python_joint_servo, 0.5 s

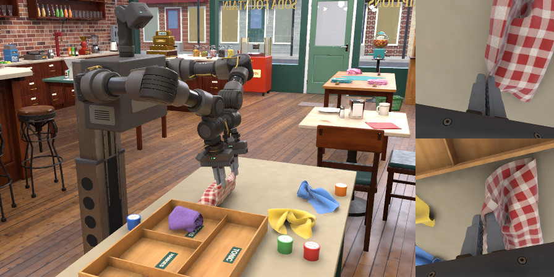R joints 98 25 -115 107 -59 -5 80, 523 -152 117, 14 12 -98, -99 0 -14, 7. L joints 97 4 -116 97 -58 -5 -82, 514 19 99, 15 -11 -98, -98 -11 -14, 2. Torso joints 764. Base. Camera 1024 -1427 657, -38 88 -26, 92 40 0
right.servo_j([1.717, 0.430, -2.011, 1.862, -1.030, -0.095, 1.390])
right.gripper.move(0.007)
left.servo_j([1.689, 0.072, -2.024, 1.695, -1.013, -0.092, -1.434])
left.gripper.move(0.002)
torso.move(0.764)
base.move(0.000, 0.000, 0.000)

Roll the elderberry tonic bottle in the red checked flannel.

right.servo_j([1.730, 0.483, -2.033, 2.167, -1.015, -0.383, 1.566])
right.gripper.move(0.000)
left.servo_j([1.707, 0.069, -2.035, 1.958, -1.041, -0.366, -1.254])
left.gripper.move(0.000)
torso.move(0.763)
